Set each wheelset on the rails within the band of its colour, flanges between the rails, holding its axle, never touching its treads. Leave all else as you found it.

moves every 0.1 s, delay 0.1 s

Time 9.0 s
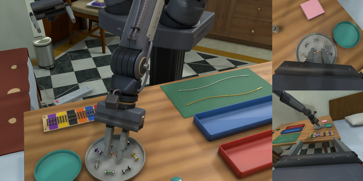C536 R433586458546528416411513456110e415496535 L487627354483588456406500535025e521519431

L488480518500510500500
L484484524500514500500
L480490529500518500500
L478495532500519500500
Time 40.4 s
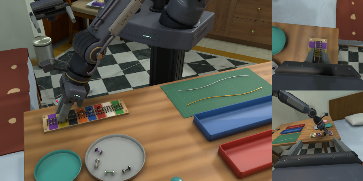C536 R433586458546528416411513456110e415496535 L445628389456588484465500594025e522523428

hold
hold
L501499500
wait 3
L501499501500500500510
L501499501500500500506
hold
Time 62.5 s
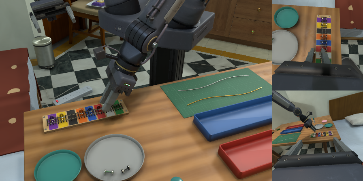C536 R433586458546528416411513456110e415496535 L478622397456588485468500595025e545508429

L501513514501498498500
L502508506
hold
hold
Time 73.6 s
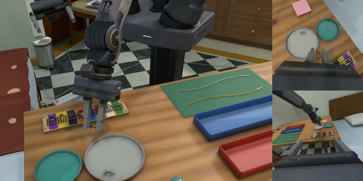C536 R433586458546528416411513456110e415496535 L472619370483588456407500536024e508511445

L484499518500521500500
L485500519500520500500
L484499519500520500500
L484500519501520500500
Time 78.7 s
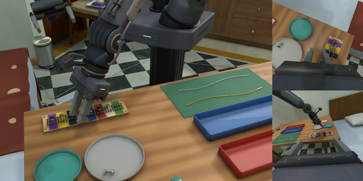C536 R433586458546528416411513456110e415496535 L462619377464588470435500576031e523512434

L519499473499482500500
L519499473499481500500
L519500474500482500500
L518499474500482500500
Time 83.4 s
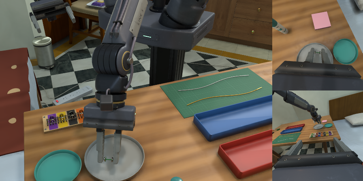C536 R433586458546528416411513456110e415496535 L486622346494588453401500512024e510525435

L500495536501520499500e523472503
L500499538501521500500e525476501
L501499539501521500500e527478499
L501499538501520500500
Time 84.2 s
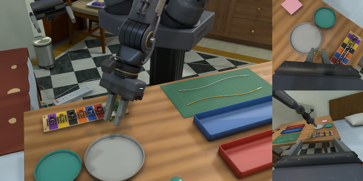C536 R433586458546528416411513456110e415496535 L485619378470589466425500567024e533504436

L501501538501521499500
L501503539501521500500
L502506538501520500500
L501509533501517500500
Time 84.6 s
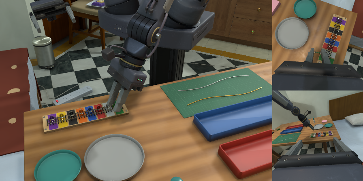C536 R433586458546528416411513456110e415496535 L485620394462590477448500586024e543502434

L500511525501513500500
L501513517500509500500
L501512510500505500500
L500508505
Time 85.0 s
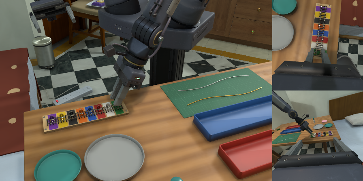C536 R433586458546528416411513456110e415496535 L485625403459590484464500593024e545505431

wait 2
L501499501
L501499501500500500496
L501502500500500500508
L500504500
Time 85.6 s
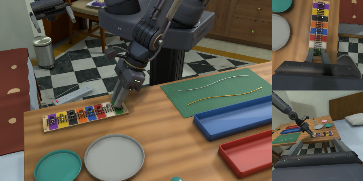C536 R433586458546528416411513456110e415496535 L485626404459590484465500594024e545506431

L500504500
L500502500
L501501500
L501501500
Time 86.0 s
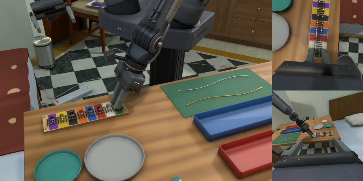C536 R433586458546528416411513456110e415496535 L485628404459590485465500594025e544507430

hold
L501500500
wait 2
L501500500500500500510
L501500500500500500506
hold
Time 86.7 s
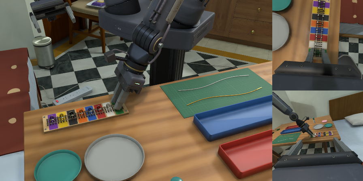C536 R433586458546528416411513456110e415496535 L485628404459590485465500594025e545507430

hold
hold
hold
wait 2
L500493501
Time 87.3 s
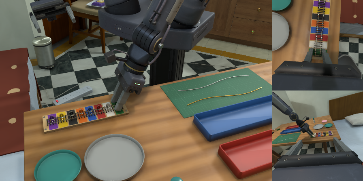C536 R433586458546528416411513456110e415496535 L485628404459590485465500594031e545508430

L501485501
L504474502
L509466504
L514460505
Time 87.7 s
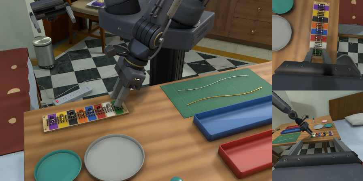C536 R433586458546528416411513456110e415496535 L486621404459590484465500594031e549501434

L517459506
L516465506
L513473506
L507485504
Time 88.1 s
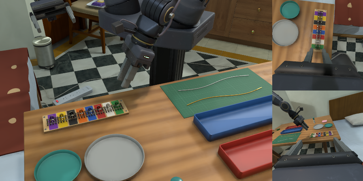C536 R433586458546528416411513456110e415496535 L492606406459590484465500593031e559492443

hold
hold
hold
hold
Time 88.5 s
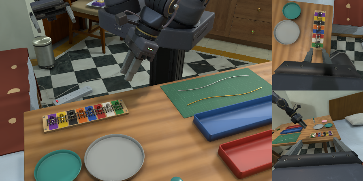C536 R433586458546528416411513456110e415496535 L493604407459590485465500594031e559491444

hold
hold
hold
hold
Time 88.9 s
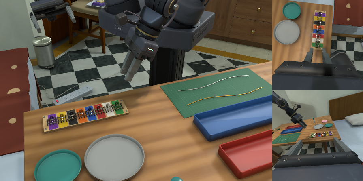C536 R433586458546528416411513456110e415496535 L493604407459590485465500594031e559491444

hold
hold
hold
hold
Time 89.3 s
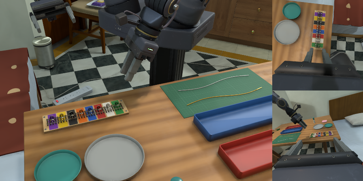C536 R433586458546528416411513456110e415496535 L493604407459590485465500594031e559491444

done
